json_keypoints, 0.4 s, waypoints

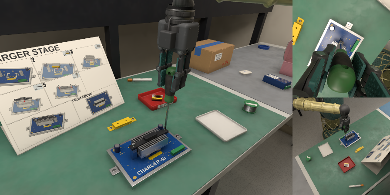R 723 -74 233, 1 1 -100, -90 -43 -1, 31. Base. Camera 341 163 440, 79 -34 -51, -38 -92 3
{"arm": {"points": [722.0, -76.1, 353.4, 745.8, -63.3, 233.7, 699.7, -85.4, 233.1]}, "base": [0.0, 0.0, 0.000]}

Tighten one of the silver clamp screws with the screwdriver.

{"arm": {"points": [719.1, -74.4, 349.1, 738.4, -82.6, 229.1, 700.3, -64.6, 229.2]}, "base": [-0.1, 0.1, 0.000]}
